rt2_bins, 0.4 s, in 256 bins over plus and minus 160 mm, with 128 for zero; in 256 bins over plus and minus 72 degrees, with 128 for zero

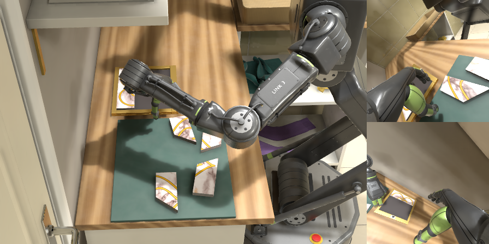R 425 19 366, 0 0 -100, 100 0 0, 96, tips 15 -12 123, 21 106 124, 4 106 125, -13 107 122, -28 104 102. L 463 225 66, -1 -5 -100, 33 94 -5, 64, tips 15 -7 124, 23 -86 126, 7 -87 126, -10 -40 66, -21 -39 60. Base. Camera 288 1382 1085, 7 -73 -68, -100 -9 -1

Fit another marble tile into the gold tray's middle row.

0 128 128 128 128 128 128 0 128 128 128 128 128 128 128 128 128 128 128 128 128 128 128 95 148 119 130 127 62 85 128 128 128 128 128 128 128 128 128 128 128 128 128 128 128 128 128 128
